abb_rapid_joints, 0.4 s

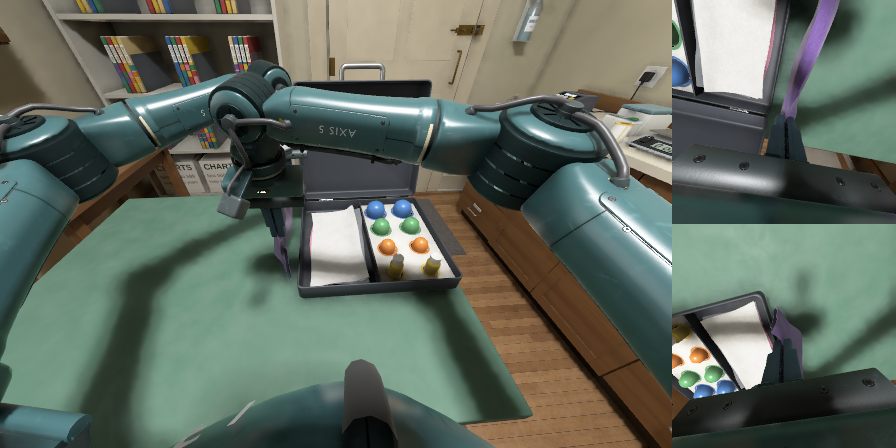R joints 103 -9 -86 76 -85 92 -104, 411 143 143, 12 3 -99, -16 99 1, 2. L joints 99 28 -88 71 -90 94 -127, 586 172 141, 13 2 -99, -17 99 -1, 2. Torso joints 259. Base. Head 6 40. Camera 114 8 416, 76 7 -65, 10 -100 0
T_ROB_R: MoveAbsJ [102.6,-9.3,-86.3,75.8,-85.3,92.4,-103.7], vmax, fine, tool0;
T_ROB_R: g_MoveTo 2.2;
T_ROB_L: MoveAbsJ [99.3,28.1,-88.0,70.8,-90.2,93.8,-127.5], vmax, fine, tool0;
T_ROB_L: g_MoveTo 2.2;
Set_torso [258.7];
Set_base [0.0,0.0,0.0];
Set_head [5.6,40.2];

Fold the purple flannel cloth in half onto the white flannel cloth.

T_ROB_R: MoveAbsJ [100.7,-7.0,-88.0,79.3,-86.7,90.7,-102.4], vmax, fine, tool0;
T_ROB_R: g_MoveTo 2.8;
T_ROB_L: MoveAbsJ [97.4,26.8,-88.7,70.9,-91.4,91.7,-126.2], vmax, fine, tool0;
T_ROB_L: g_MoveTo 1.4;
Set_base [0.0,0.2,0.0];
